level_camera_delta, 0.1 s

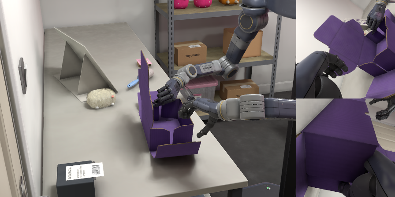R 1 713 1506, -89 37 -28, 23 -18 -96, 0, tips 15 40 124, 17 51 124, 7 45 63, -10 43 56, -22 42 51. L 127 616 1145, -51 83 21, 43 46 -78, 63, tips 15 -8 124, 21 -86 125, 4 -86 125, -13 -87 122, -27 -88 109. Base. Camera 792, -1 41 91, 100 3 0

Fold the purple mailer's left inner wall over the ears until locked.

R500507497500499503500t510530485i507470482m500500500r500500500l500500500 L500509478515492497501t500500500i499500500m500500500r500500500l500500500 B500500500
